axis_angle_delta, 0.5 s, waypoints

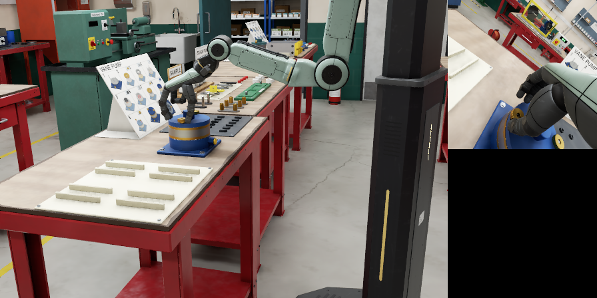R 543 229 123, 10 4 -99, 93 34 11, 49, tips 21 18 150, 31 86 149, 8 86 150, -13 48 80. Base. Camera -506 1352 490, 58 -76 -30, -80 -60 -2

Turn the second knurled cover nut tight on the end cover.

position: 1.9 1.4 -0.1; rotation: 0.41 0.14 -0.90 0.2; gripper: 3.5; thumb: 0.2 1.4 -0.2; index: 0.0 0.0 0.0; middle: 0.0 0.0 0.0; ring: 0.0 0.0 0.0
base: 0.0 0.0 0.0
